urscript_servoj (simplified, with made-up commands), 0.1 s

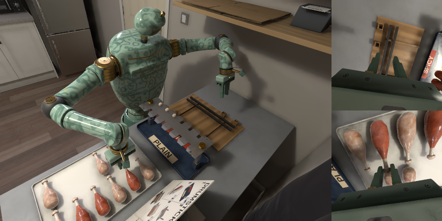R joints 93 70 -83 101 -128 109 -4, 490 -408 75, 0 0 -100, -2 -100 0, 21. L joints 119 49 -95 106 -122 104 23, 544 231 196, 26 -1 -97, -2 -100 0, 36. Torso joints 244. Base. Camera 865 -545 754, -52 52 -68, 66 75 6
right: servoj([1.6311, 1.2287, -1.4400, 1.7570, -2.2403, 1.9089, -0.0748])
right: rq_move(207)
left: servoj([2.0813, 0.8575, -1.6519, 1.8584, -2.1317, 1.8210, 0.4079])
left: rq_move(171)
set_torso([0.244])
set_base([0.000, 0.000, 0.0000])

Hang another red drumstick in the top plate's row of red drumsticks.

right: servoj([1.7645, 1.1859, -1.4406, 1.6927, -2.2709, 2.0785, -0.1833])
right: rq_move(213)
set_base([0.000, 0.000, -0.0002])
